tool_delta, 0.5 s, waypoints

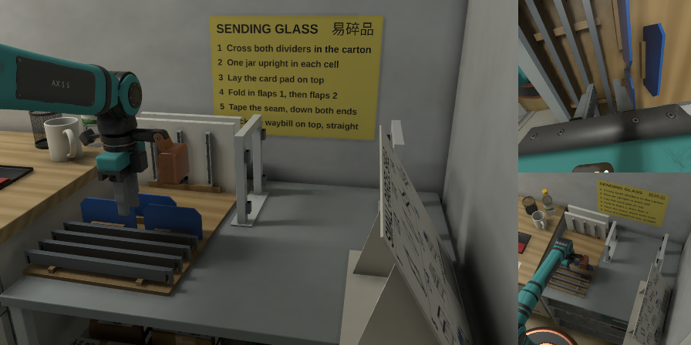R -267 412 885, 1 100 0, 23 0 97, 30. Base. Camera 509, -1 36 93, 100 2 0

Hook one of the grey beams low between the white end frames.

R503497560500501502500 B500500500
